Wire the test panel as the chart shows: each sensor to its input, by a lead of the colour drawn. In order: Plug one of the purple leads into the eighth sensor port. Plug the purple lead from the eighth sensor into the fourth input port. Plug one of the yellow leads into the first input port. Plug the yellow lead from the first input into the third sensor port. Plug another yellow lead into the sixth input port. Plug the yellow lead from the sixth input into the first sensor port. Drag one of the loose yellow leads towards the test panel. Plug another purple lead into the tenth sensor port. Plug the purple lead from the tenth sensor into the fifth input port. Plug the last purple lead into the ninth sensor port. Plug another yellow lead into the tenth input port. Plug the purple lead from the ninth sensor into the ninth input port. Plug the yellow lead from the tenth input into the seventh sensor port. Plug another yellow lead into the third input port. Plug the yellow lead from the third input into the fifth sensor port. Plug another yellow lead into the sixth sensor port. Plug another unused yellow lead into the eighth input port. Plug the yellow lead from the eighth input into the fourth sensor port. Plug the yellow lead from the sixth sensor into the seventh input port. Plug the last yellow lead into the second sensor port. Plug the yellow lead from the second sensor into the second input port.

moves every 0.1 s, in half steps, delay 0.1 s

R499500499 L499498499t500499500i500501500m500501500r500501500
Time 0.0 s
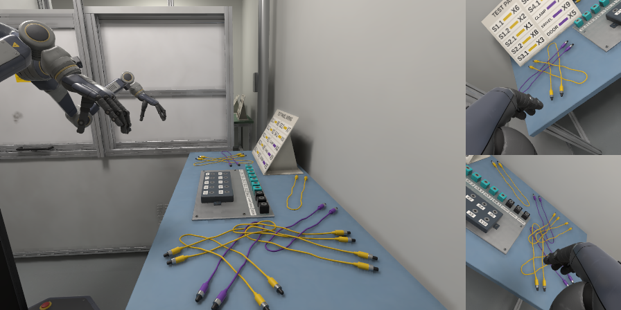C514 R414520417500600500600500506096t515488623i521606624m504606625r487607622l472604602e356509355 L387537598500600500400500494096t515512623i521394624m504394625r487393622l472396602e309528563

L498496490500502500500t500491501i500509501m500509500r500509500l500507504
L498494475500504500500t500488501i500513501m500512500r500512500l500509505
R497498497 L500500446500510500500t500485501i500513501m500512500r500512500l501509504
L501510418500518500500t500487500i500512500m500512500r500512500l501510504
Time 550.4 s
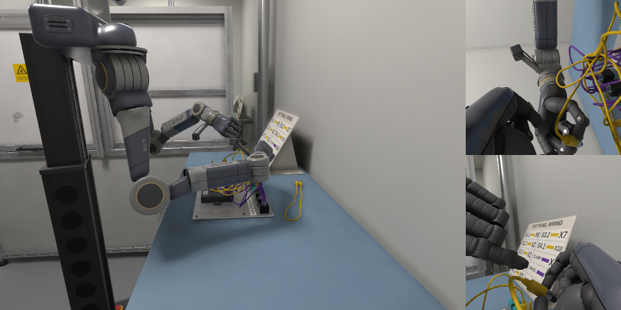C514 R514559486470548582562445555001t519535606i519557607m507545563r490543556l478542551e445559397 L506546486583555490498520598013t515473625i516434626m506456574r490460566l478461559e404557544

hold
hold
hold
hold
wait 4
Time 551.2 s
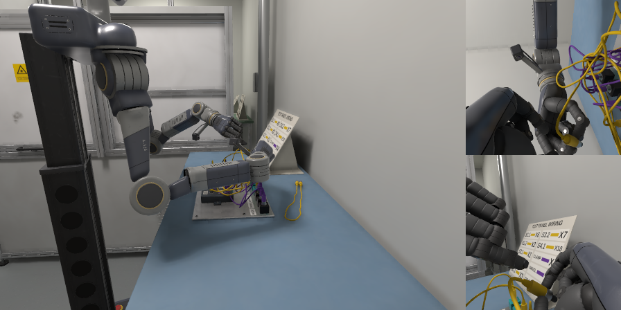C514 R514559486470548582562445555001t518535606i519557607m507545563r490543556l478542551e445559397 L506546486583555490498520598013t515473625i516434626m506456574r490460566l478461559e404557544

hold
hold
hold
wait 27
Ri503486491 L501504496503496503500
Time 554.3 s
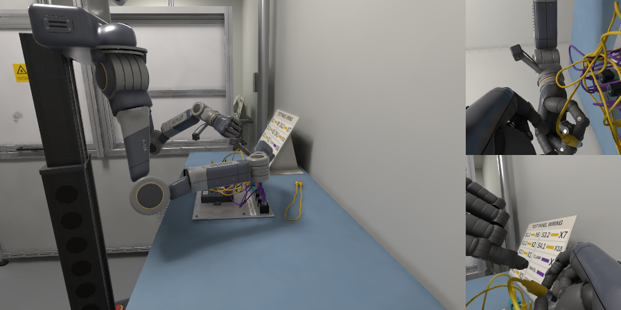C514 R514559486470548582562445555001t518535606i519557607m507545563r490543556l478542551e445559397 L506546486583555490498520598013t515473625i516434626m506456574r490460566l478461559e404557544

L507510493506492505500
L509518492506494502500
L511524494
L508524497
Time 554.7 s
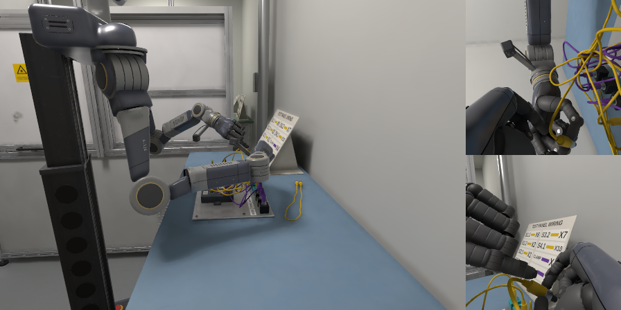C514 R514559486470548582562445555001t518535606i519557607m507545563r490543556l478542551e445559397 L508549485582557495494517598013t515473625i516434626m506456574r490460566l478461559e405557544

L507520498
L504514498
L501508499
hold
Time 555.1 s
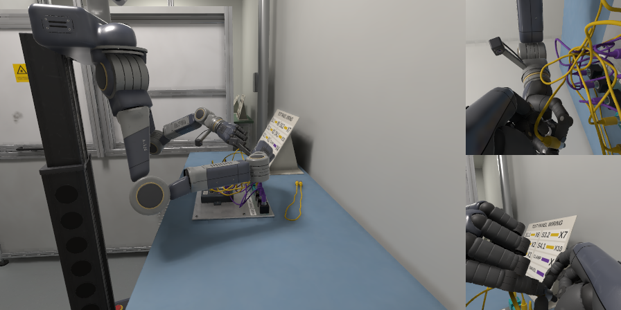C514 R514559486470548582562445555001t518535606i519557607m507545563r490543556l478542551e445559397 L510553484582557495494517598013t515473625i516434626m506456574r490460566l478461559e405557543

hold
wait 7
Lt500497500i499502500
L497500500499502501500t500493500i500505500
Li500505500
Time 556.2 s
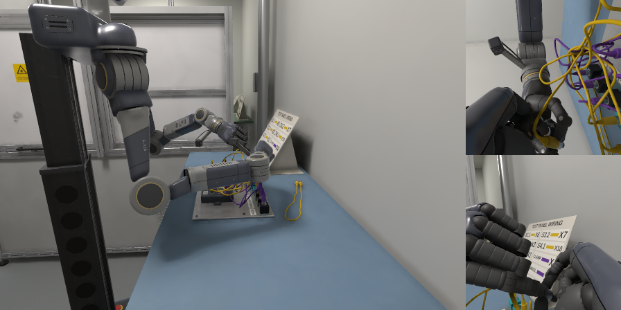C514 R514559486470548582562445555001t518535606i519557607m507545563r490543556l478542551e445559397 L510553484582557495495517598011t515471625i515435626m506456574r490460566l478461559e405557543

L497498500500500500500t500494500i501506500
Lt500494500i501506500
Lt500498499i500503499
Lt501487496i502512496m500500499r500500499l501500499
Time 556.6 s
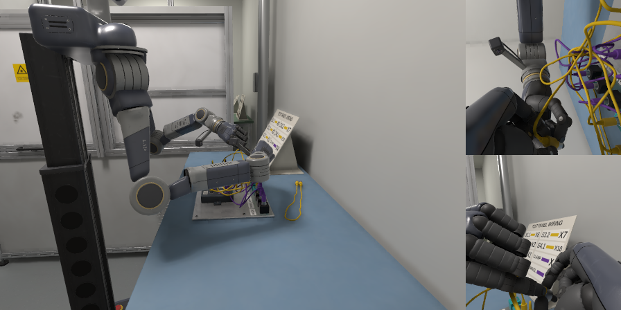C514 R514559486470548582562445555002t518535606i519557607m507545563r490543556l478542551e445559397 L510553484582557494495517598003t515466625i516440626m506457574r490460566l478461559e405557543

Lt502477492i503521492m500500497r500500497l501500497
Lt503471488i505527488
Rt501513494 Lm500500497r500500497l501500497
Lm500500497r500500497
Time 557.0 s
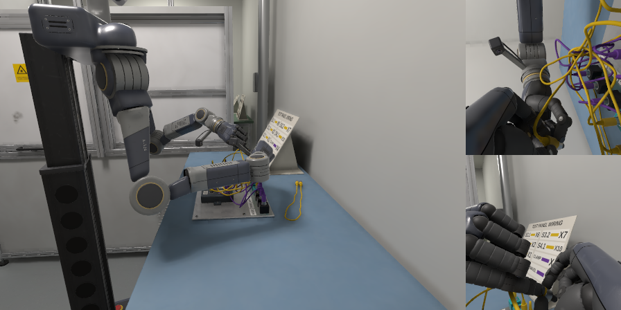C514 R514559486470548582562445555002t518535606i519557607m507545563r490543556l478542551e445559397 L510553484582557494495517598000t515464625i516442626m506456571r490460563l479461557e405557543

Lm500500497l500500498
Lm500500497r500500497l500500498
L496498499
Lm500500497r500499497l500499498
hold
